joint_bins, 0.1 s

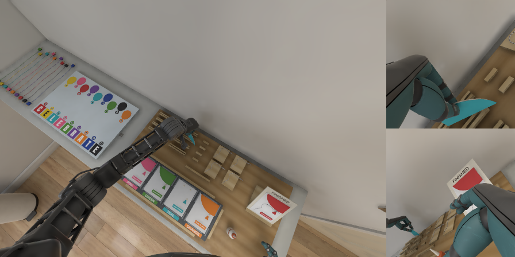R joints -37 54 -81 87 62 99 48, -23 -251 145, 63 76 -13, 77 -64 -1, 96, tips 16 -12 123, 24 106 124, 6 106 126, -10 40 66. L joints 25 22 -54 91 29 -57 2, 490 30 101, -1 10 -99, -68 73 8, 0, tips 15 -39 125, 17 -53 126, 6 -44 69, -10 -41 61. Torso joints 676. Base. Head 3 69. Camera 216 2 874, 36 2 -93, 4 -100 0

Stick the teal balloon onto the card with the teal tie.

128 128 128 128 128 128 128 255 128 128 128 128 128 128 128 128 128 128 128 128 133 131 119 131 140 120 105 0 128 128 128 128 128 128 128 128 128 128 128 128 128 128 128 128 128 128
